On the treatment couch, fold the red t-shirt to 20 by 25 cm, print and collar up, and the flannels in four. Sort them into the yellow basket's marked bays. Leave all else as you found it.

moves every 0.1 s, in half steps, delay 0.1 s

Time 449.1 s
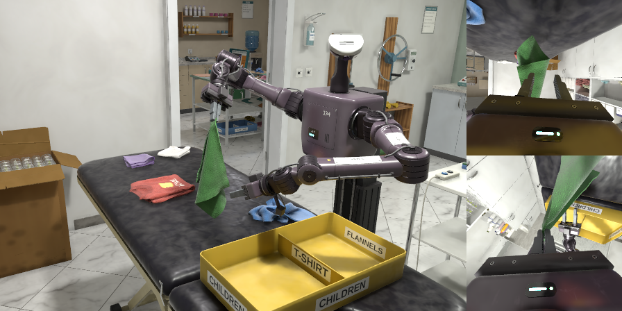C518 R482584608491565425578551535003e506561730 L501637575433545559433496426040e625595531

R494498498500524500500 L500502524502488501500
R496498498499524502500e503484488 L499502523502488501500
R496498498499524502500 L498502525502486501500
R494496499500524500500 L500502526502486501500
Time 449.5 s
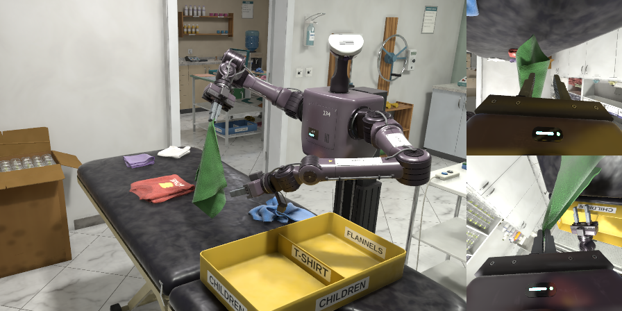C518 R481584607477565428583552520003e507559728 L501638580427543552441497420037e627597531

R494498499500524500500 L500502524502488501500
R496498498500522500500 L500504524502488501500
R496498498500522500500 L500504524502486501500
R496498500500524500500 L500504524502486501500
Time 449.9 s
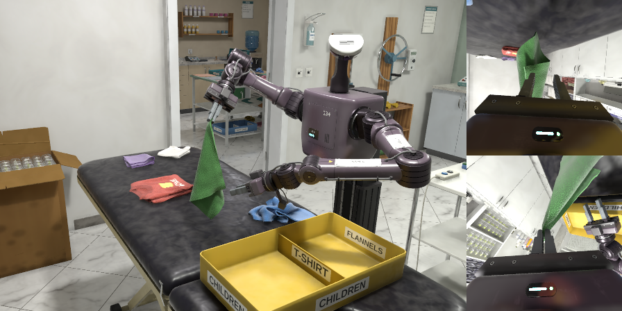C518 R479583606465565433585552505003e507556725 L500639585422542545449498414037e627599531

R496498500500524500500 L500502524501486503500
R496498500500524500500 L500502524500488500500
R496498500500524500500 L500502524500488500500
R496498500499522502500 L499502522502488501500
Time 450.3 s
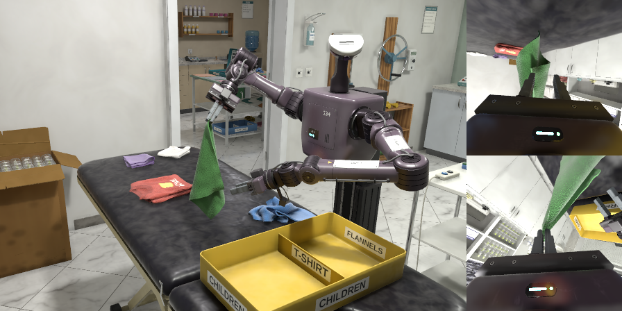C518 R478583605454565440585551490003e507552719 L500640590417542537458499409037e626601531

R497498501499520502500 L500502520502488501500e487506501
R497498501500516500500 L502502516502492501500e487500501
R499498502500512500500 L502500512500494500500e491504501
L501500507500496500500e493504501
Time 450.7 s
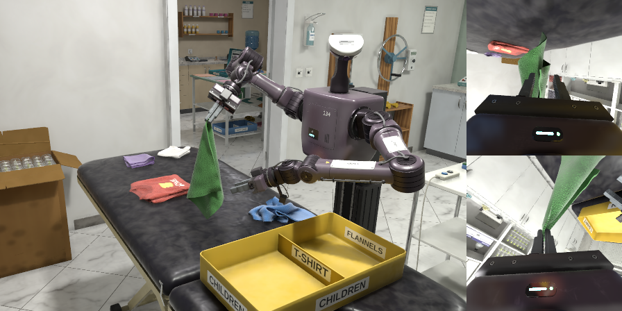C518 R476583605445565448583552477003e508549714 L500641594414541531466500406037e623602532

hold
hold
hold
hold
